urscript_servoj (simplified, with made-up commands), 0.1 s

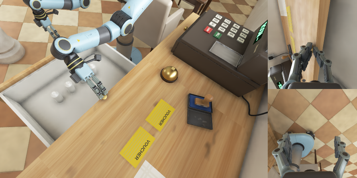R joints 30 0 86 0 -115 0, 507 -242 8, -6 0 -100, 0 -100 0, 104. L joints 59 -3 48 -58 -99 -9, 651 397 184, 0 82 -57, 0 -57 -82, 2. Torso joints 372. Camera 797 598 702, -44 -20 -88, -62 77 13
right: servoj([0.5178, 0.0013, 1.5045, 0.0011, -2.0052, 0.0002])
right: rq_move(0)
left: servoj([1.0297, -0.0563, 0.8444, -1.0144, -1.7364, -0.1653])
left: rq_move(250)
set_torso([0.372])

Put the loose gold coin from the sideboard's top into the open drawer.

right: servoj([0.5175, 0.0015, 1.5053, 0.0015, -2.0055, 0.0005])
left: servoj([1.0233, -0.0562, 0.8778, -0.9899, -1.7453, -0.1844])
left: rq_move(255)
